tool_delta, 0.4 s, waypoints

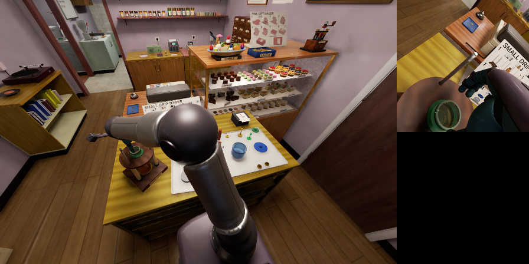R -333 515 437, 1 100 0, -38 1 92, 62, tips 15 8 125, 24 85 125, 6 86 126, -10 40 66, -22 39 60. Base. Camera 774, 0 70 72, 100 0 0

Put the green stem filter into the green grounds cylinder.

R500500500500500500503t500488501i495513501m499471479r500500500l501500500 B500500500
